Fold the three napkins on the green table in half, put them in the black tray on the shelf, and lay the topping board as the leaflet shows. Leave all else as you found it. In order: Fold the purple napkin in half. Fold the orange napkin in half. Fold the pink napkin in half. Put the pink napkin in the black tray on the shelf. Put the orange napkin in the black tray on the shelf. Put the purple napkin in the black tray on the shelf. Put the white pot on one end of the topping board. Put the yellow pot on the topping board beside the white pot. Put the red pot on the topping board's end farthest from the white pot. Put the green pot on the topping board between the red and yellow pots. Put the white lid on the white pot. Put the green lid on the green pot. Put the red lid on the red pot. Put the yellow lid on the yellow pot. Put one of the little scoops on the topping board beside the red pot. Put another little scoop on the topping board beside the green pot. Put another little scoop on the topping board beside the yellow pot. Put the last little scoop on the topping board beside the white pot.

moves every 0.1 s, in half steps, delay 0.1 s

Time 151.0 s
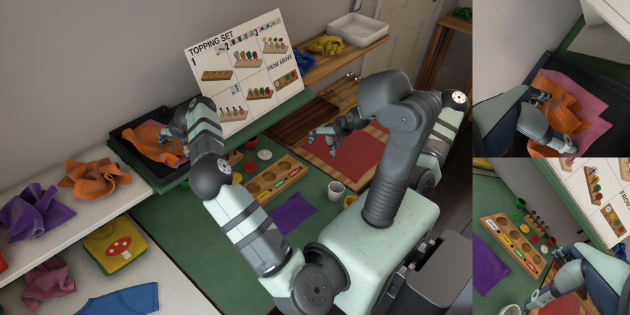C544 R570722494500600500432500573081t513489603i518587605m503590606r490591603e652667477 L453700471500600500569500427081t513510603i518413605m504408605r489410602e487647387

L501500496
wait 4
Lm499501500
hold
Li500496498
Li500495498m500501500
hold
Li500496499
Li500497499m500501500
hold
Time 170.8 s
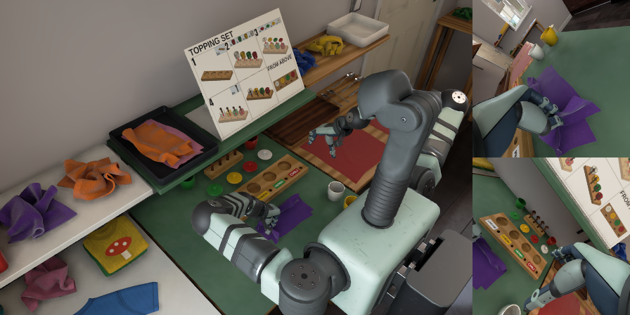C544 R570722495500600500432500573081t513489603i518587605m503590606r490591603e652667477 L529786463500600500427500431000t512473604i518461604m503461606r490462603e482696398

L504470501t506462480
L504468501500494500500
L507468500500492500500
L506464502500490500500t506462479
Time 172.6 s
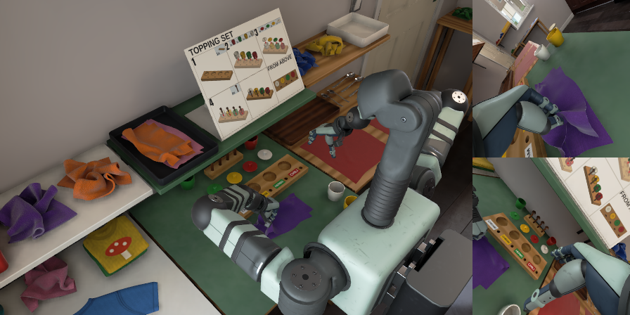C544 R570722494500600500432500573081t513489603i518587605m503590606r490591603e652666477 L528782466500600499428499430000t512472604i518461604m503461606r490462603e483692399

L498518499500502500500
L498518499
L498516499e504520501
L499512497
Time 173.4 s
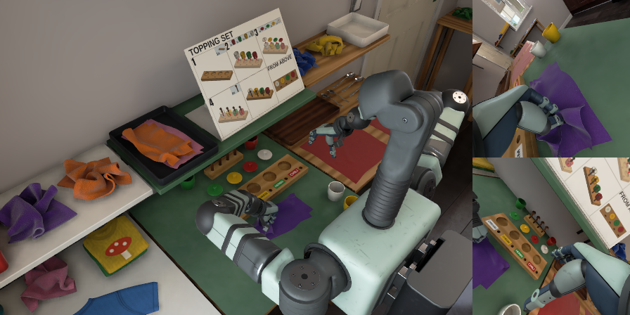C544 R570722494500600500432500573081t513489603i518587605m503590606r490591603e652666477 L527788467500600500427500431000t512472604i518460605m503461605r490462603e484697400

hold
L499508494t505463480i496522487
Lt504468485i497517491m501508495r500498500
Lt502482494i499505497m500499498r499494500
Lt501495499i499494500m500491500r500491500
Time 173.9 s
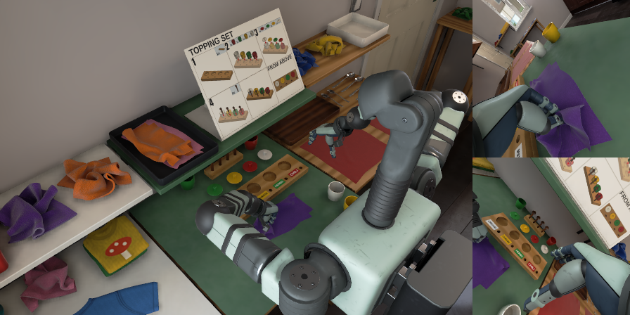C544 R570722494500600500432500573081t513489603i518587605m503590606r490591603e652667477 L527788467500600500427500431000t512471604i518460605m503462605r490461603e484697400

L498506496t500499500i500492500m500491500r500493500
Li499494499m500492500r500494500
Lm500497500r500498500
Lt499505500i500496500m500496500r500496500
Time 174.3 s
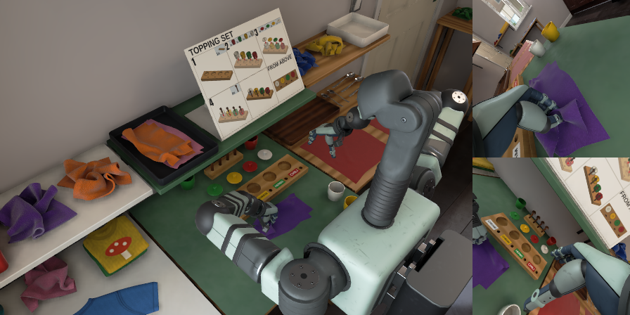C544 R570722494500600500432500573081t513489603i518587605m503590606r490591603e652667477 L527789467500600500427500431004t513469604i518452605m504452605r490453602e484698400

Lt499504501i500499501m500499501
Lt500509501i500496501m500495501r500494500
Lt500508501m500496500
Lt500508501i500496500m500496500
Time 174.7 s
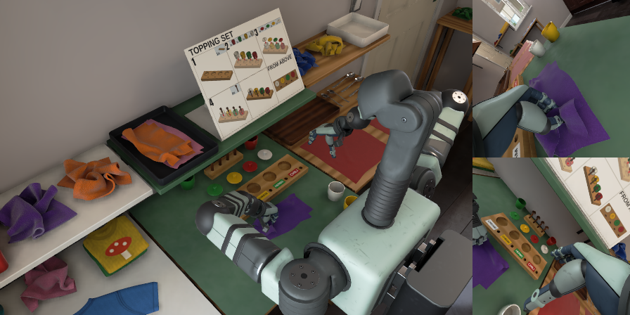C544 R570722494500600500432500573081t513489603i518587605m503590606r490591603e652667477 L527789467500600500427500431009t512471604i517449605m503450605r490449602e484698400

Lt500506500m500497500
Li500498500m500499500
Lt500505500i500497500m500499500r500499500
Lt500506500i500495500m500497500r500497500
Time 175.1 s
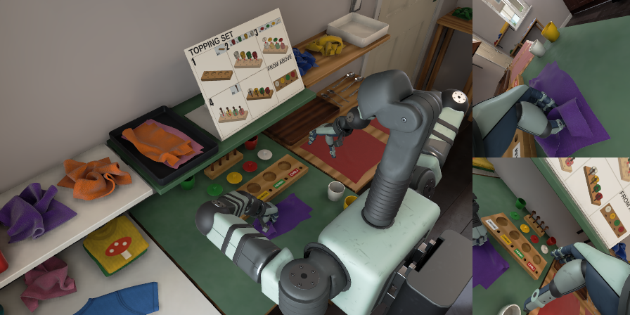C544 R570722494500600500432500573081t513489603i518587605m503590606r490591603e652667477 L527789467500600500427500431019t512477604i517446605m503446605r490445602e484698400

L499500494
Lt500507500i501493500m500494500r500496500
Lm500494500
Lt501507500i501492500m500492500r500495500
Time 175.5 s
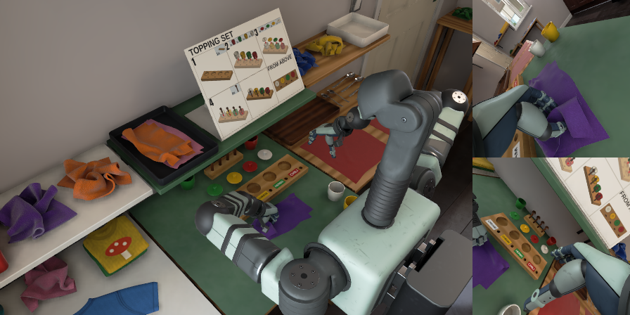C544 R570722494500600500432500573081t513489603i518587605m503590606r490591603e652667477 L527789466500600500427500431028t512482604i518441605m503443605r489442602e484698400

Li500494500m500493500
L499500497t501507500i500492500m500492500r500494500
Lm500494500
Lt500507500i499493500m500493500r500495500
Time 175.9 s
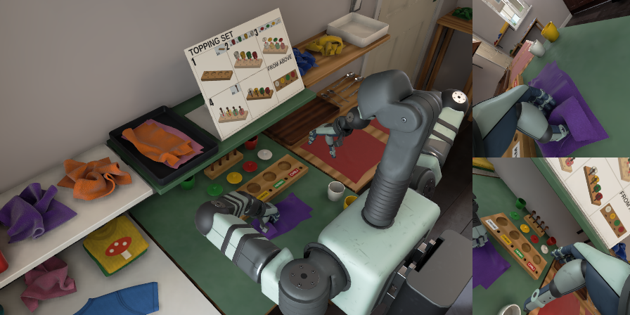C544 R570722494500600500432500573081t513489603i518587605m503590606r490591603e652667477 L527789466500600500427500431042t513488604i518434605m503434605r489437602e484698400

Lm500494500r500496500
L499500497t500506499i499494499m500493500r500495500
Lt500506500i500499500m500494500r500495500
Lt500506499m500494500r500495500
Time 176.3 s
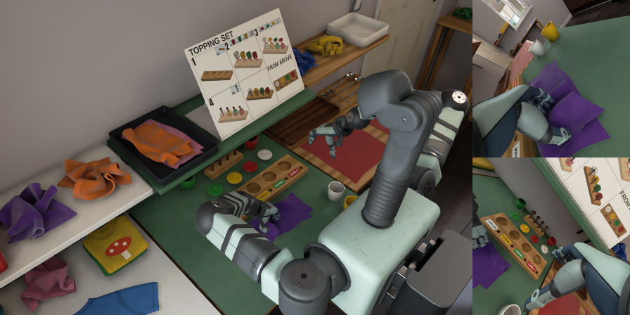C544 R570722494500600500432500573081t513489603i518587605m503590606r490591603e652667477 L527789466500600500427500431055t513494604i517427605m503427605r489431602e484698400

L499500497t499506500i500500501m500494500r500495500
Lt499506500i500498501m500494501r500495500
L499500497t500501500m500495500
Lt500500501i500495500m500494500r500496500
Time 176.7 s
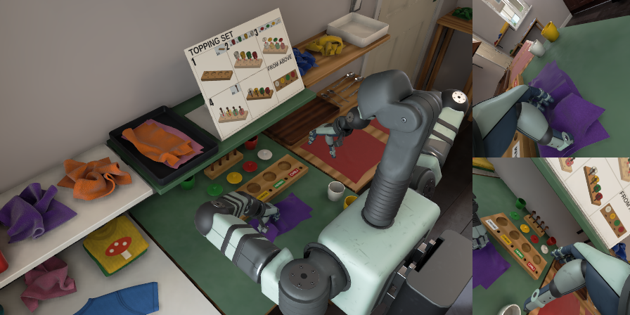C544 R570722494500600500432500573081t513489603i518587605m503590606r490591603e652667477 L526789466500600500427500431065t512501604i517425605m503421605r489425603e484698400

Lt500498501
Li500496499m500497500
Li500497499m500497500
Lt500493500i500502500m500502500r500503500
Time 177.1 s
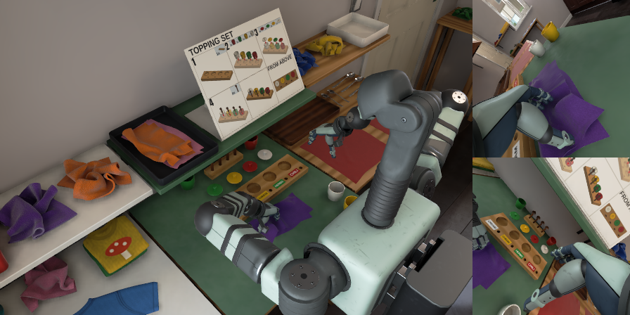C544 R570722494500600500432500573081t513489603i518587605m503590606r490591603e652667477 L526789466500600500427500431070t512501605i517421605m503417605r489422603e484698400

Lt501486501i500507501m500505501
Lt501481500i500511501m500507501
Lt501486500i500508501m500507501r500503500
Lt500491499i500504500m500505500r500503500
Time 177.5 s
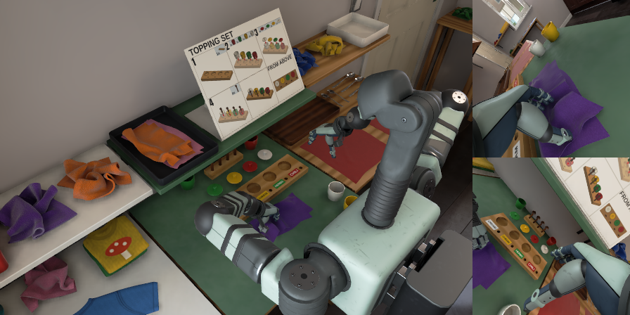C544 R570722494500600500432500573081t513489603i518587605m503590606r490591603e652667477 L526789466500600500427500431057t513493605i517426606m503420605r489424603e484698400

Li500503499m500506499r500506500
Lt500499499i500503499m500506499r500507500
Lm500505500r500507500
Li500502500m500504500r500506500
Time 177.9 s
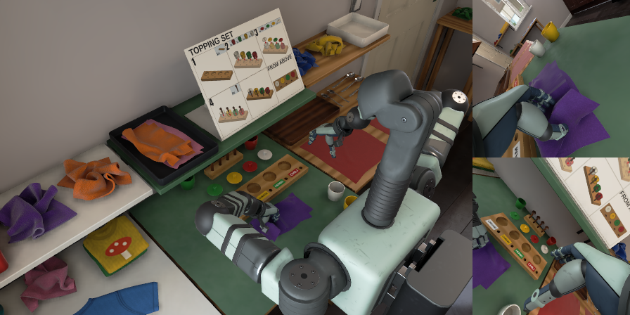C544 R570722494500600500432500573081t513489603i518587605m503590606r490591603e652667477 L526789466500600500427500431044t513485604i517432605m503427605r489430603e484698400

Lr500505500
hold
L499492494t500501500m500502500
L499474494
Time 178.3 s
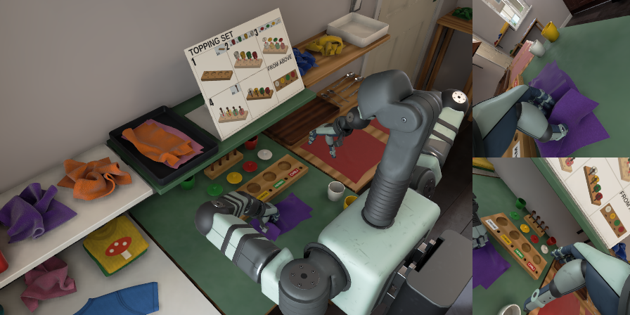C544 R570722494500600500432500573081t513489603i518587605m503590606r490591603e652667477 L527789466500600500427500431041t513485604i517433605m503430605r489436603e484698400

L499464497t500504500i500498500r500494500
L501468496t500507500i500495500m500497500r500491500
L501478491t500505500i500497500m500498500r500493500
L500486490t500507500i500495500m500495500r500494499
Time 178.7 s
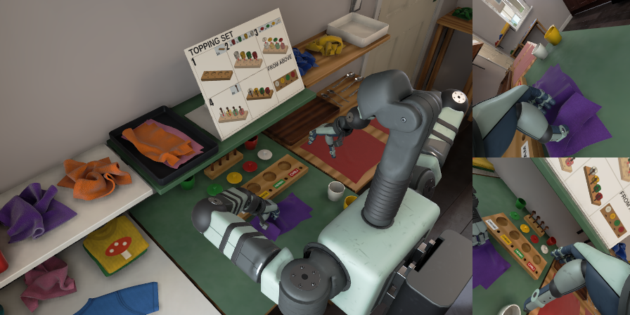C544 R570722494500600500432500573081t513489603i518587605m503590606r490591603e652667477 L526783465500600500427500431045t513489604i517431605m503431605r489432603e482693399

L500494486t500502500i500498500m500499500r500498499
L501496481t500505500i500495500m500496500r500496500
L501498477t500501500i500499500m500499500r500498500
L501498474r500499500
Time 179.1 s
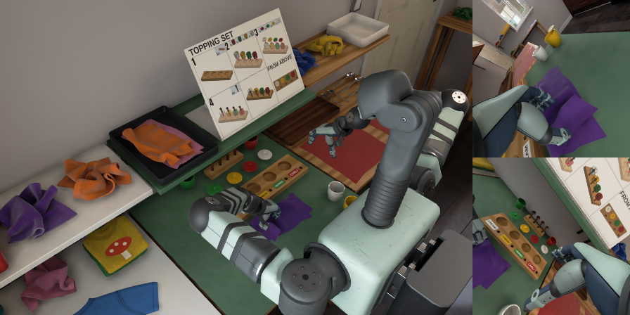C544 R570722494500600500432500573081t513489603i518587605m503590606r490591603e652667477 L527782463500600500427500431054t513494604i517427605m503427605r489427602e480692397

L501498477
L502498487
hold
hold
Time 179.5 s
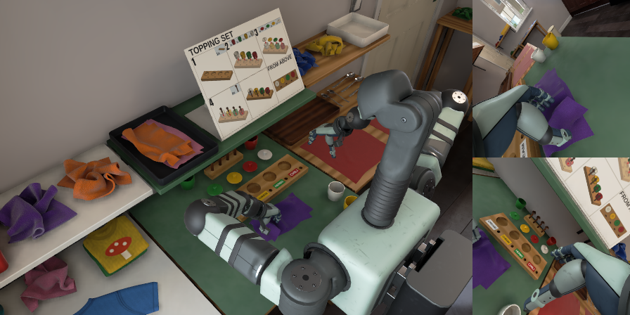C544 R570722494500600500432500573081t513489603i518587605m503590606r490591603e652667477 L527782459500600500427500431056t513495604i517427605m503426605r489426602e479691395

L497508508t500501500i500499500m500499500r500499500
L493514514
L494516513i500498500
L496516509t500501501i500499500r500499500
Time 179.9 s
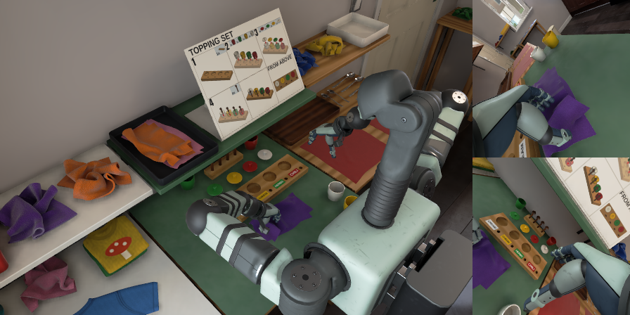C544 R570722494500600500432500573081t513489603i518587605m503590606r490591603e652667477 L526783461500600500427500431057t513495604i517426605m503426605r489425602e480692396

L498516503
L498514499m500499500
L499512497
L501510498
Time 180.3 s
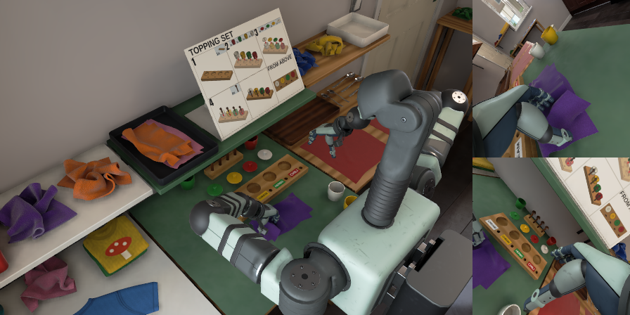C544 R570722494500600500432500573081t513489603i518587605m503590606r490591603e652667477 L526787462500600500427500431059t513496605i517425605m503425605r489425602e481695398

L501510498
L499510497
hold
hold
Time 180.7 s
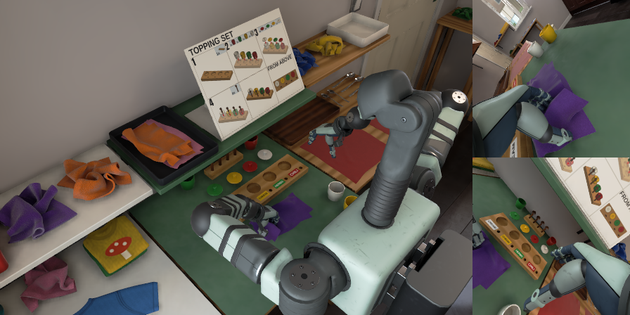C544 R570722494500600500432500573081t513489603i518587605m503590606r490591603e652667477 L526789463500600500427500431059t513497605i517425605m503425605r489425602e482697398

L503504499t500499500i500503500m500504501r500504500
L506504502t500495500i500505500m500505501r500505500
L508504503t500491500i500505500m500505501r500505500
L508504503t500490500i500506500m500505500r500506500
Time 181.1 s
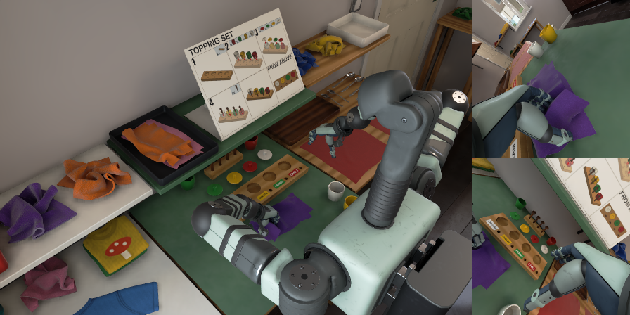C544 R570722494500600500432500573081t513489603i518587605m503590606r490591603e652667477 L526789463500600500427500431055t513496605i517428605m503428605r489428602e482697398

L508504503t500490500i500505500m500505500r500505500e507512505
L508504506t500490500i500506500m500506500r500506500
L508504506t500490499i500505500r500507500
L509504504t500489499i500506500m500505500
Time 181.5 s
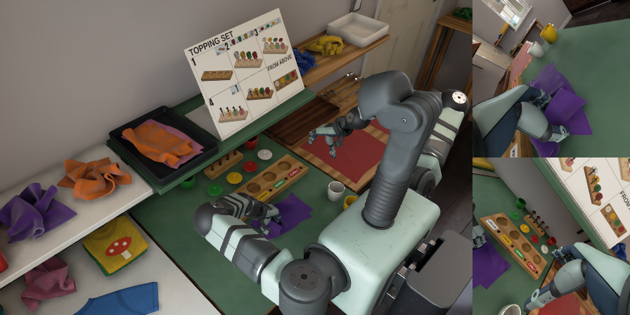C544 R570722494500600500432500573081t513489603i518587605m503590606r490591603e652667477 L528789465500600500427500431041t512489605i517436605m503436605r489434602e483698399

L508504503t500489499i500507500m500507500r500507500
L508504503t500496500i500504500m500504500
L509504504t500497500i500504500m500504500r500505500
L508504506t501497500i500504500m500504500r500505500
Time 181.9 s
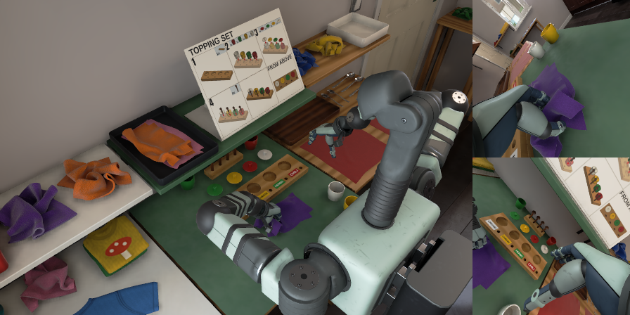C544 R570722494500600500432500573081t513489603i518587605m503590606r490591603e652667477 L530789466500600500427500431023t512479604i517444605m504443605r489442602e485698401

L508504503t501495500r500505500
Lt501499500i500503501m500504501r500505500
Li500504501m500504501r500505500
Li500504500m500504500r500505500
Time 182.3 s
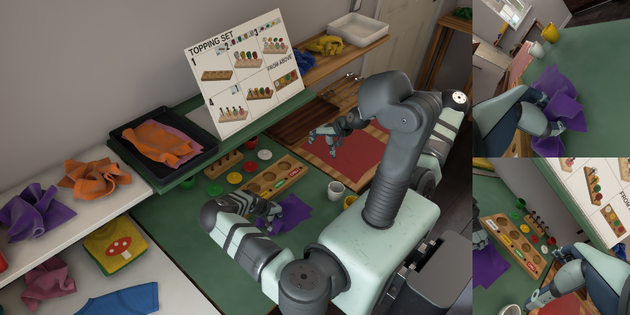C544 R570722494500600500432500573081t513489603i518587605m503590606r490591603e652667477 L531789467500600500427500431020t512480605i517448605m504447605r489448602e486698402

Li500506500m500505500r500505500
Li500506500m500505500r500505500
Li500506500m500505500r500505500
Li500508499m500506500r500505500
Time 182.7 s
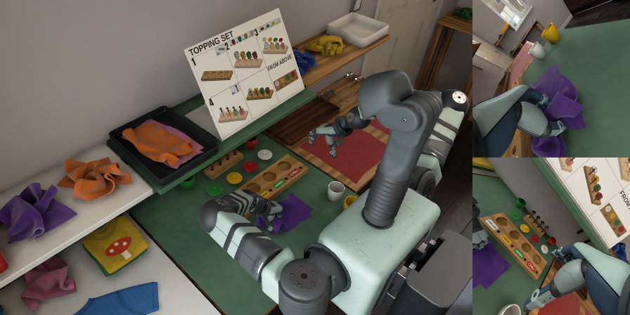C544 R570722494500600500432500573081t513489603i518587605m503590606r490591603e652667477 L531789468500600500427500431015t513480605i517453606m504452606r489454602e486698402

Li500508498m500506500r500505500
Lm500506500r500505500
Lt500495500i500501500m500502500
L496500495t501480495i499507497m500503498
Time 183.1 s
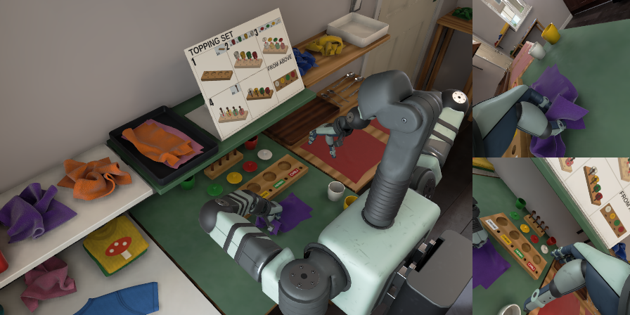C544 R570722494500600500432500573081t513489603i518587605m503590606r490591603e652667477 L531789468500600500427500431007t513480605i518461604m504459605r489459602e486698402

L496492495t503467487i498515492m501507495
L499484497t505463481i497520489m501510494
L501476498
L501472496t505465481i497520488m499510494
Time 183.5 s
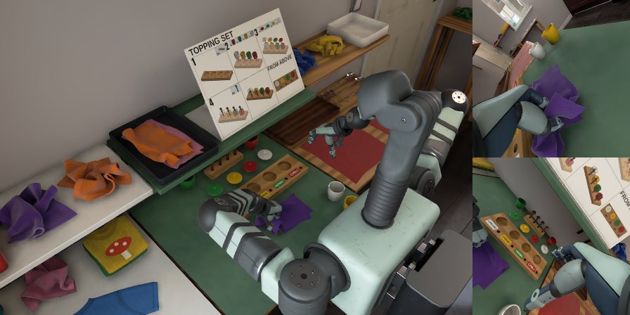C544 R570722494500600500432500573081t513489603i518587605m503590606r490591603e652667477 L531787467500600500427500431000t512473604i518461604m505461604r489461603e486697402

L501470496500498500500t505463481i497520488m501512494
L501470496500496500500
L501468496500494500500t505463480
L502466497500492500500
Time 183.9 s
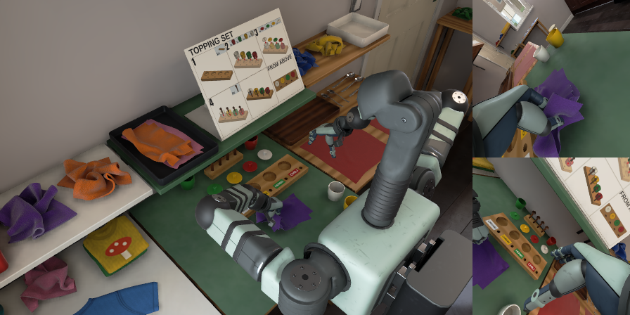C544 R570722494500600500432500573081t513489603i518587605m503590606r490591603e652667477 L531782467500600500428500430000t512473604i518461604m503461605r489461603e484693401

L503462495500490500500t505462480
L503470495500490500500e491490492
L501484496e495498497
hold
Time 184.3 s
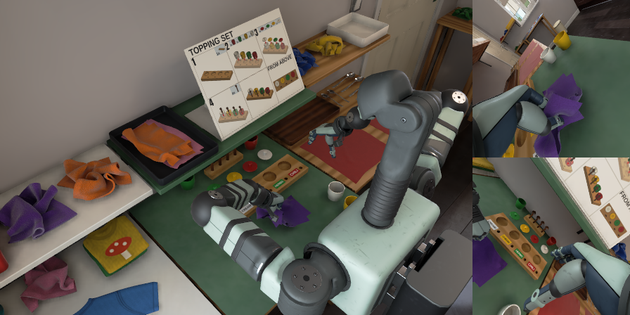C544 R570722494500600500432500573081t513489603i518587605m503590606r490591603e652667477 L532775467500600500433500426000t512473604i518461605m503461606r489461603e482688399

hold
hold
hold
hold
L499478497501494498500
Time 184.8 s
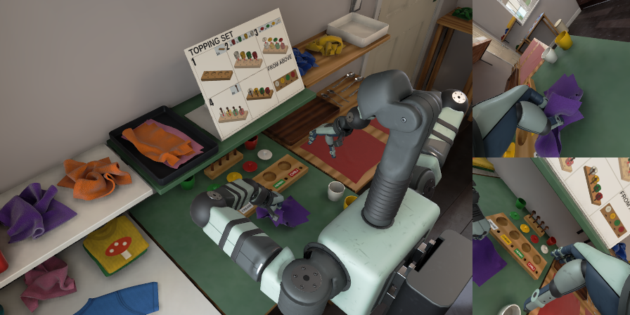C544 R570722494500600500432500573081t513489603i518587605m503590606r490591603e652667477 L531774467500600500434500425000t512473604i518461605m503461606r489461603e482688399

L499460497501488498500
L498452496503484499500
L498452496504482498500
L495452497504482498500
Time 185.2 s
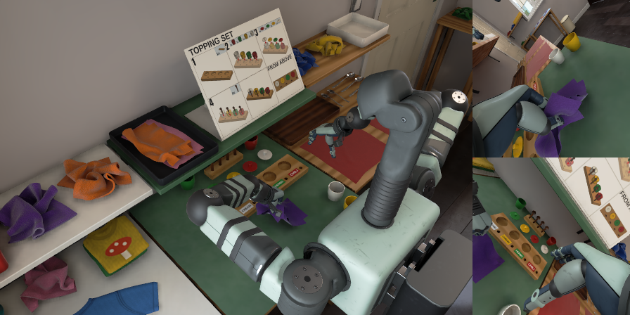C544 R570722494500600500432500573081t513489603i518587605m503590606r490591603e652667477 L531767467501600501441501420000t512472604i518460605m503461606r489461603e480684397

L497452498504482498500
L495452497504480498500e490478486
L495452497504480498500e492480487
L492452497504478498500e495476489
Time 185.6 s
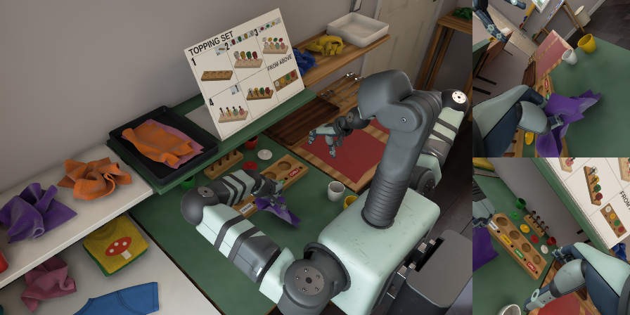C544 R570722494500600500432500573081t513489603i518587605m503590606r490591603e652667477 L530756466502600504453505412000t512472604i518460605m503461606r489461603e478678394

L493452495504478498500e497476491
L490450493504478498500
L484452491504476498500
L476452489506474499500
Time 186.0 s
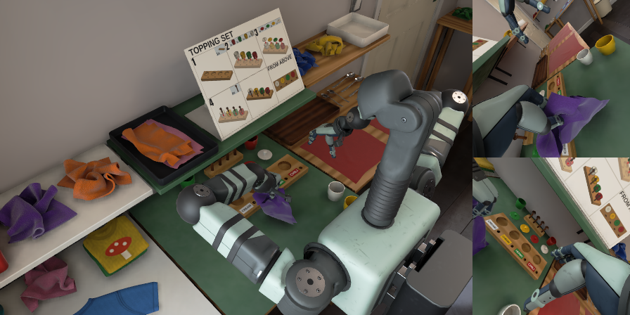C544 R570722494500600500432500573081t513489603i518587605m503590606r490591603e652667477 L528746466503600508468508406000t512472604i518460605m503461606r489461602e477673391

L470450487507472500500
L465450483507470500500
L460450480508470498500
L459454479508472498500e488476468
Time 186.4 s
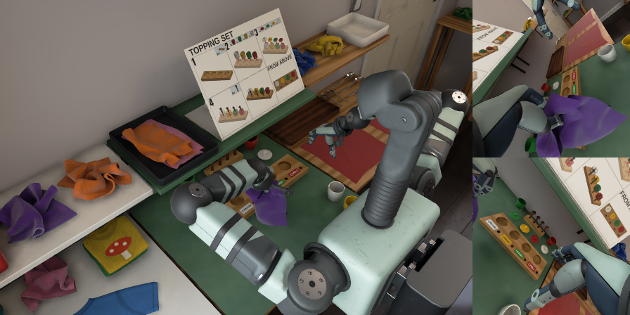C544 R570722494500600500432500573081t513489603i518587605m503590606r490591603e652667477 L522736464501599513489513402000t513472605i518460605m503461606r489461602e475665386

L457454478507470500500e492476470
L459456479507472500500
L459456479507472500500
L462460478506474502500
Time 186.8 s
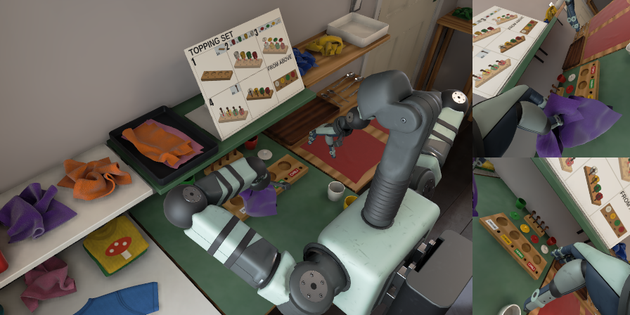C544 R570722494500600500432500573081t513489603i518587605m503590606r490591603e652667477 L512726460498598519510519402000t513472604i518460605m503461606r489461602e473660379

L463462479508474503500
L463462479508474503500
L463464479506476502500
L463466479506476502500
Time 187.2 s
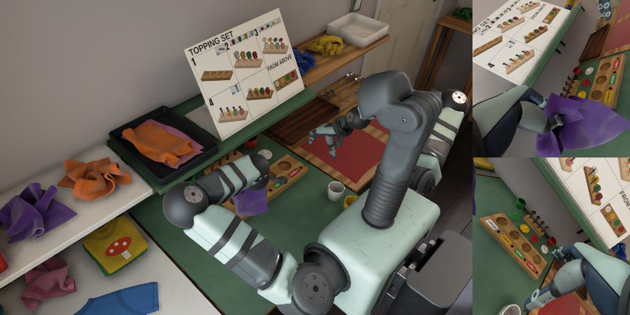C544 R570722494500600500432500573081t513489603i518587605m503590606r490591603e652667477 L504718456493597524528525407000t512472604i518460605m503461606r489461602e474653374

L462466478508476503500
L463468477507476505500
L461470476507478505500
L461470476507478505500
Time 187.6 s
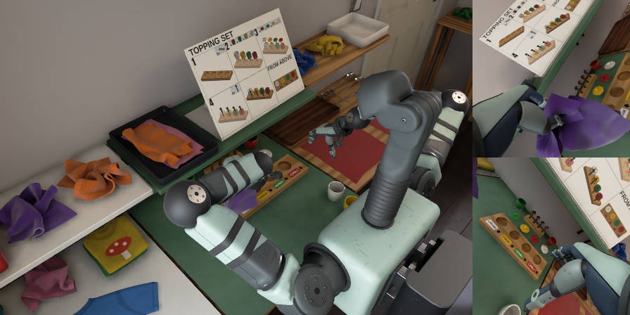C544 R570722494500600500432500573081t513489603i518587605m503590606r490591603e652667477 L496711452486595527543530415000t512472604i518460605m503461606r489461602e476647370

L463474477505480503500
L477484484503488502500
hold
hold
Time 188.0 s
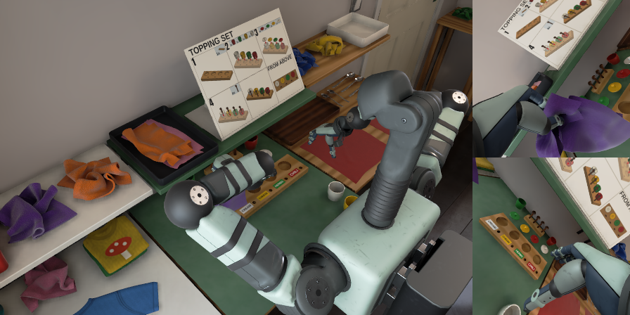C544 R570722494500600500432500573081t513489603i518587605m503590606r490591603e652667477 L490707448481594529551534421000t512472604i518460605m503461606r489461602e477643366

hold
hold
hold
hold
